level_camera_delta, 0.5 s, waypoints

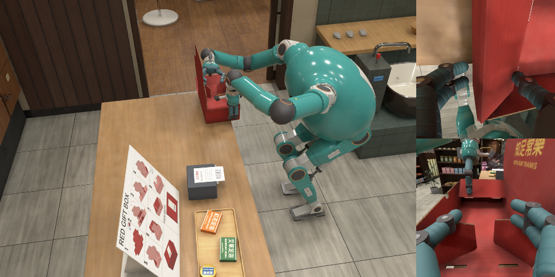R -17 1131 1750, 13 7 -99, -99 -9 -13, 67, tips 0 -41 146, 12 42 147, -12 43 146. L 60 1167 1546, -6 96 29, -16 -30 94, 59, tips 0 45 145, 12 -31 146, -12 -31 146. Base. Camera 1218, -3 65 76, 100 4 0

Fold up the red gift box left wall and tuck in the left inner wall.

R500511499502500498501t500500500i500500500m500499500 L498476506518500503478t500490499i500507499m500507499 B500500500
